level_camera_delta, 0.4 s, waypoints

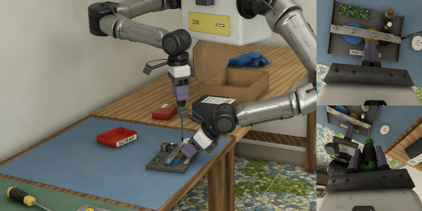R 47 507 1629, 4 100 1, -21 0 98, 33. L 59 673 1552, -67 70 25, 35 0 94, 0. Base. Camera 707, -2 31 95, 100 5 0

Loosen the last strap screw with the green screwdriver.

R500501500500605500467 L502506501500498499501 B500500500
